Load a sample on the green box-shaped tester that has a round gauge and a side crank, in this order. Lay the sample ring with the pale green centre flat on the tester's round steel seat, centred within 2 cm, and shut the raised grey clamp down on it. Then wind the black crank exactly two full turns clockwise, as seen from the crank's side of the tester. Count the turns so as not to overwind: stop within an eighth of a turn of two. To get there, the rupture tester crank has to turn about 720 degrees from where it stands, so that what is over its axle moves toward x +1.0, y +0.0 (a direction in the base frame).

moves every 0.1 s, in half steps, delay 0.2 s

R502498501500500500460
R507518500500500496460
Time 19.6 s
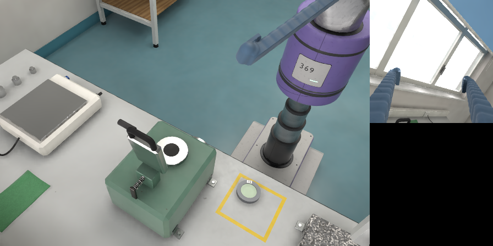C551 R513569376407507464464461585190e630471471

R517548499503502488460
R527574498502502480469
R534590497503502476500
R537600501502502473500
R537602501503502472500
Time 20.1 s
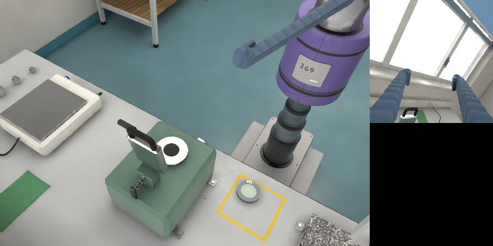C551 R517581376408516465461464585130e630472469

R534602502504502470500
R534602502503504469500
R536602503500504469500
R537602501500502469500
R535602500500502469500
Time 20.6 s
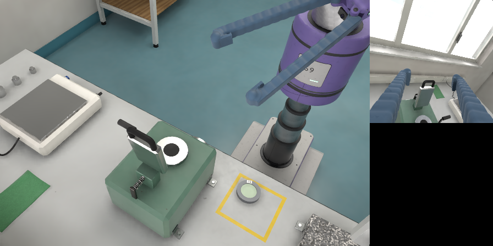C551 R526609376413539468456473586130e630473462

R535600500500504469500
R536602498500504469500
R538602499500502472500
R537600501499502474500
R537600501501502475500
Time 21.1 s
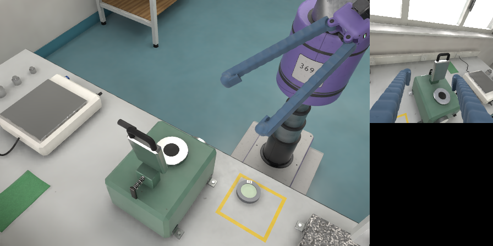C551 R536638375425559471454485588130e627477452

R537600501503502476500
R536602503503504476500
R536600503502504478500
R536600503502502480500
R535600505503500483500
